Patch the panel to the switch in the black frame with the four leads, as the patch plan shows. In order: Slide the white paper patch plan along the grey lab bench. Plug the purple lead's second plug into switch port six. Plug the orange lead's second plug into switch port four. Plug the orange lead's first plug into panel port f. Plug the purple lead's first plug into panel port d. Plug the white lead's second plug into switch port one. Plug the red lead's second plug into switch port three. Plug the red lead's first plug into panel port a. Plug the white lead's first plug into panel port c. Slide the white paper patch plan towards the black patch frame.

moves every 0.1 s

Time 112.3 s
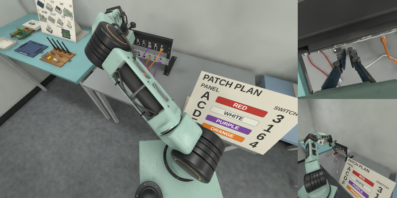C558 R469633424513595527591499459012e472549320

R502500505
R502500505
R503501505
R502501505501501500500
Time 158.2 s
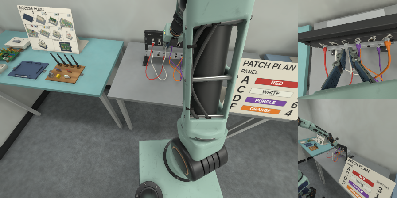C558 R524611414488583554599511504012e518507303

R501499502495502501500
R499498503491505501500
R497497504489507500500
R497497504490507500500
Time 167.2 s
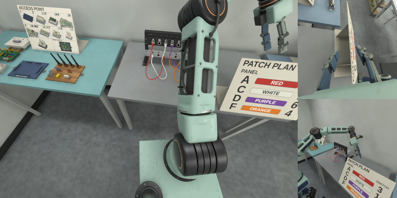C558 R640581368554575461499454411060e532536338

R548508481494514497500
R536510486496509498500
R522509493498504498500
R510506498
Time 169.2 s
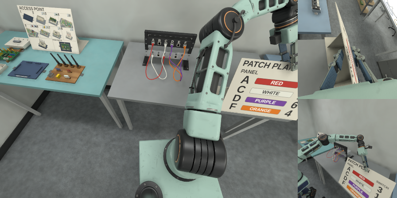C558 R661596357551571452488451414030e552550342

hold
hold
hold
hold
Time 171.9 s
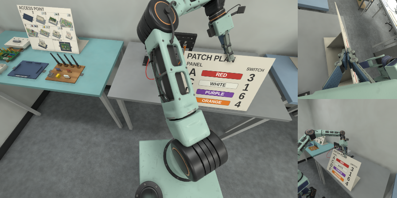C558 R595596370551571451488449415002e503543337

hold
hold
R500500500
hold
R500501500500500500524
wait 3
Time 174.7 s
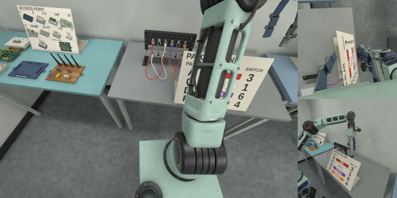C558 R621565362521596480500480402080e539521324

R503499498501500500500
hold
hold
hold
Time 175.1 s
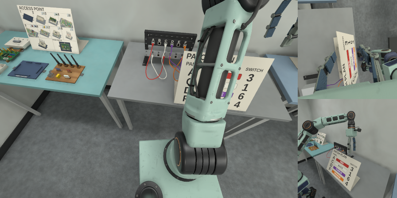C558 R621565361521596481500480402080e539521324

hold
hold
hold
hold
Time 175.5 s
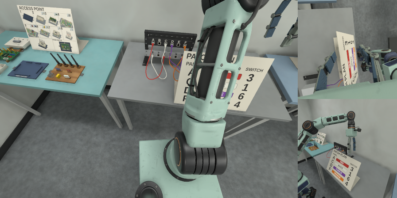C558 R621565361521596481500480402080e539521324

hold
hold
hold
hold
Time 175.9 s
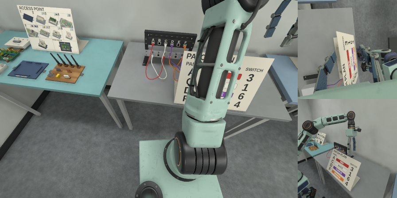C558 R621565361521596481500480402080e539521324

done
